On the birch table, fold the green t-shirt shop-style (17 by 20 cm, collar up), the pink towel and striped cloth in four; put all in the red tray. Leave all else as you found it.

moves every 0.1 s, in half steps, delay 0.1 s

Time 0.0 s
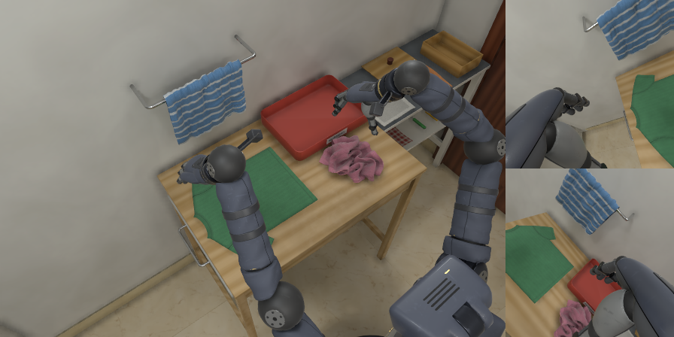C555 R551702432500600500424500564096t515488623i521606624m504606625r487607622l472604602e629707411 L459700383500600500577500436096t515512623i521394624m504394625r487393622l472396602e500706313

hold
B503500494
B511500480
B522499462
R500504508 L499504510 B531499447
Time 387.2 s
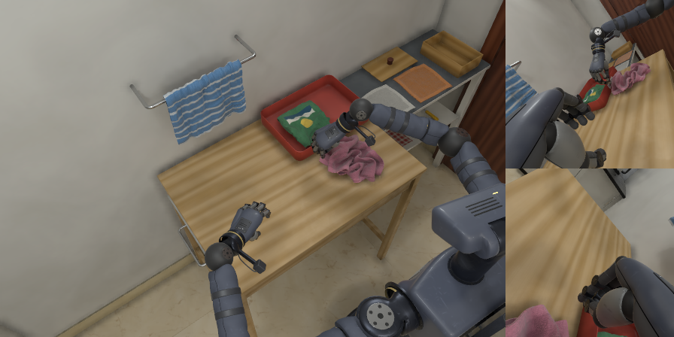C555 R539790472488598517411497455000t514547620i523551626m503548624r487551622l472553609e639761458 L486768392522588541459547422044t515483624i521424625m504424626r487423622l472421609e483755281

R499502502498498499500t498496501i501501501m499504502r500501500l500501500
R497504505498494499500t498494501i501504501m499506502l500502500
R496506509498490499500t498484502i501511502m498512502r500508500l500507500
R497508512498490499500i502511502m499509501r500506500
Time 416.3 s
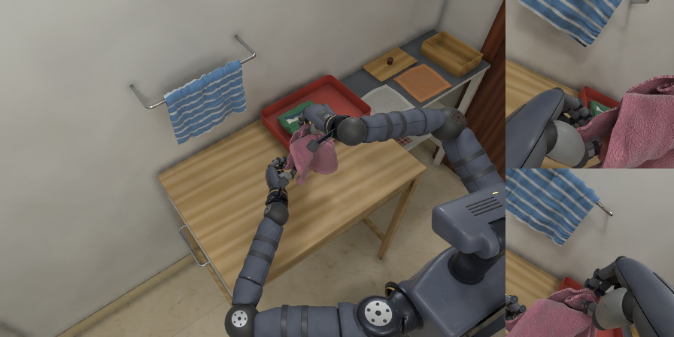C555 R522735455480593532452463579005t515543622i523563627m502562627r488554622l472554610e618722443 L510770447564530570574500433013t516464622i521438624m504435625r487435622l473433609e475765320

Lt499500500i500501500m500501500r500505500l500505500
Lt499500501i500503500m500503500r500503500l500504500
Lt500495499i500503499m500502499r500505500l500505500
Lt502482494i499510497m500506498l500503500
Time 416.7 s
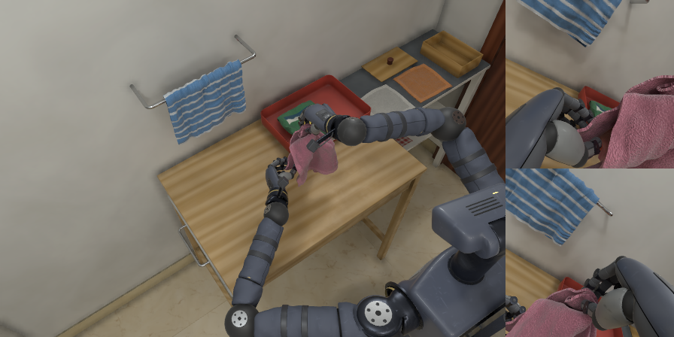C555 R522735455480593532452463579005t515543622i523563627m502562627r488554622l472554610e618722443 L510770447564530570574500433015t515467624i521438625m504437625r487438622l472437609e475765320

Lt500496499i500502500m500501500r500504500l500503500
Lt501487495i500507498m500504499l500502500
Lt500505502i500498501m500499501
Lt501495499i500503499m500502500r500501500l500502500
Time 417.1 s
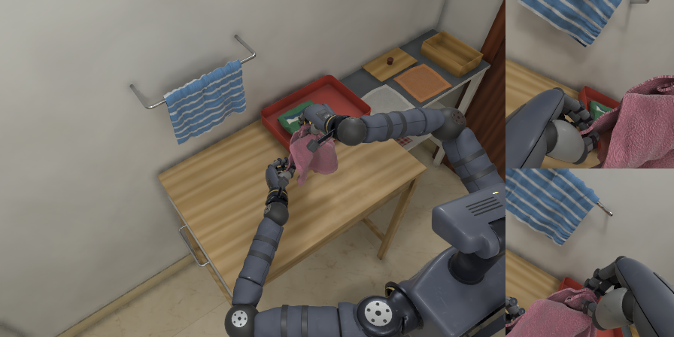C555 R522735455480593532452463579005t515543622i523563627m502562627r488554622l472554610e618722443 L510770447564530570574500433003t516459622i521442624m504440624r487442622l472440609e475765320

Lt501489496i500507498m500503499r500501500
Lt502484494i500509497m500505498r500502500l500502500
Lt503476487i499515494m500507497
Lt504473484i499518492m501508497r500502500l500502500
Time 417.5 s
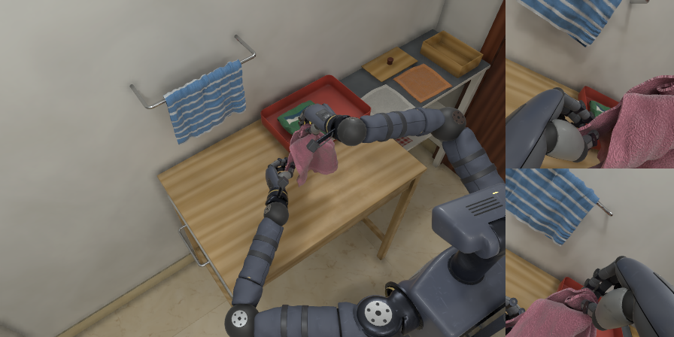C555 R522735455480593532452463579005t515543622i523563627m502562627r488554622l472554610e618722443 L510770447564530570574500433000t516455621i521442624m504444623r487444622l472442609e475765320

Lt504470482i498520491m501508497
hold
Lt503471482m500508497r500502500l500501500
Lt500470481i490518492m500507497r500502500l500502500
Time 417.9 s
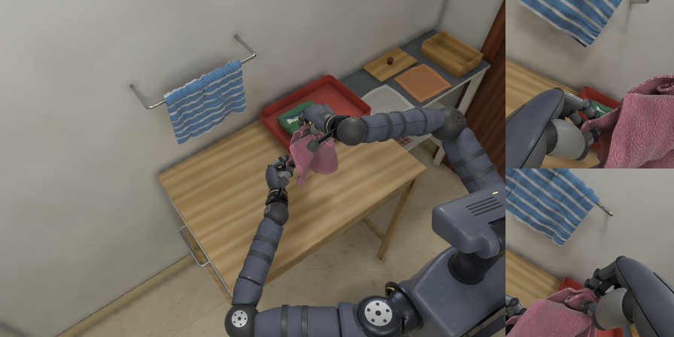C555 R522735455480593532452463579005t515543622i523563627m502562627r488554622l472554610e618722443 L510770447564530570574500433000t521453621i530444624m504448622r487446622l472444609e475765320

Lr500502500
Lt500469481r500502500
Li490519492l500501500
hold
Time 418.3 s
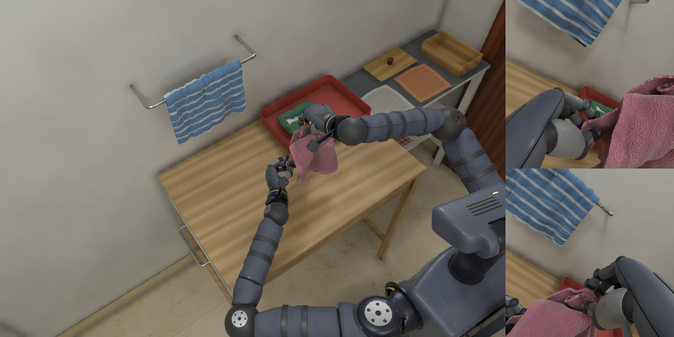C555 R522735455480593532452463579005t515543622i523563627m502562627r488554622l472554610e618722443 L510770447564530570574500433000t520453621i528443625m504449622r487448622l472445609e475765320

Lt501469480i492522490m500506497r500501500l501501500
Li496524489l501501500
Lm501507498
hold
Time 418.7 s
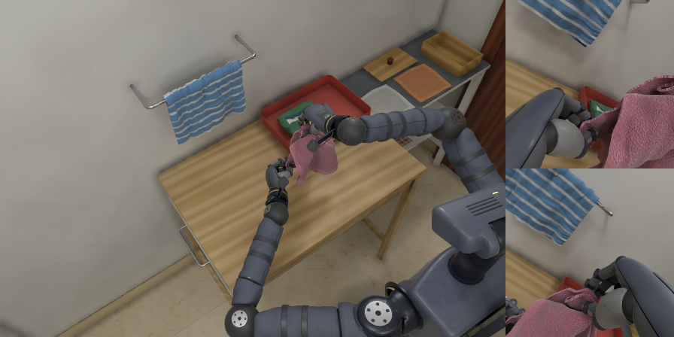C555 R522735455480593532452463579005t515543622i523563627m502562627r488554622l472554610e618722443 L510770447564530570574500433000t519452621i523443625m504449623r487449622l473447609e475765320

Ll500501500
Lt502469480r500501500
L499498498i496524489
R501502498 L494494490
R502504499 L486486482
R502506499 L479480476m501507497
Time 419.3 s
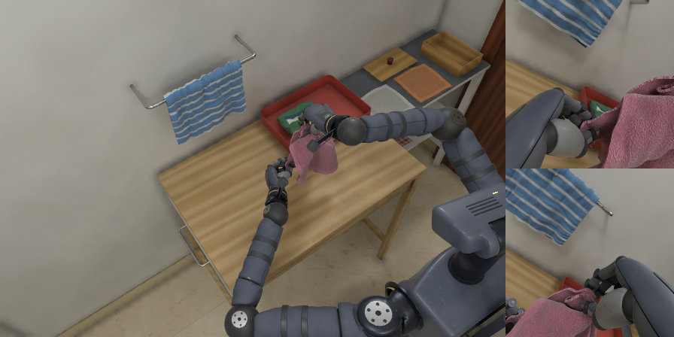C555 R522735455480593532452463579005t515543622i523563627m502562627r488554622l472554610e618723443 L509769446564530570574500433000t519452621i523443626m504449623r487450622l473448609e475763318

R504508501 L477476471i496525488
R504510499 L476472467
R504510499 L474468464
R504510499 L475460462
